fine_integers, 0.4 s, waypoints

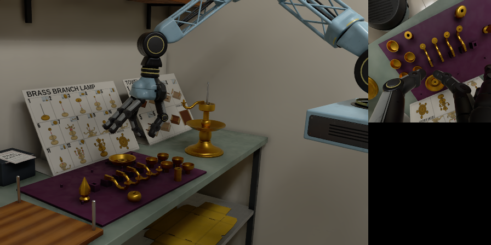R 652 363 155, -2 7 -100, 32 95 6, 15, tips 0 -20 176, 30 125 157, 0 18 178, -30 125 157. Camera -275 1194 476, 66 -72 -23, -73 -68 5
65223,36270,15514,-4977,-30687,-1032,1530,0,-2049,17601,3034,12460,15679,0,1811,17816,-3034,12471,15703

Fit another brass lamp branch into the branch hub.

63240,46836,9124,2431,-31189,-1003,1522,0,-2039,17608,3034,12415,15729,0,1739,17747,-3034,12449,15693
